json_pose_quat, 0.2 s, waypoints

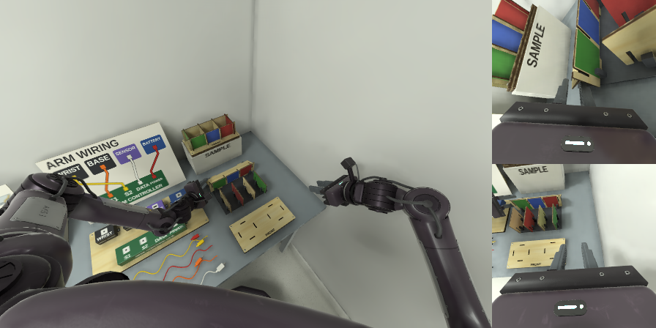R 516 -162 211, 51 49 -71, 69 -72 0, 29. L 553 282 49, 90 -8 -43, -42 -41 -81, 21. Base. Head 11 50. Camera 131 15 749, 63 12 -77, 19 -98 0
{"right": {"position": [0.516, -0.162, 0.211], "rotation": [0.143, -0.858, -0.344, -0.355], "gripper": 0.029}, "left": {"position": [0.553, 0.282, 0.049], "rotation": [0.261, -0.700, 0.475, -0.466], "gripper": 0.021}, "base": [0.000, 0.000, 0.000], "head": [0.191, 0.875]}

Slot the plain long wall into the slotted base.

{"right": {"position": [0.516, -0.162, 0.212]}, "left": {"position": [0.562, 0.282, 0.045], "rotation": [0.263, -0.700, 0.476, -0.463]}, "head": [0.188, 0.876]}
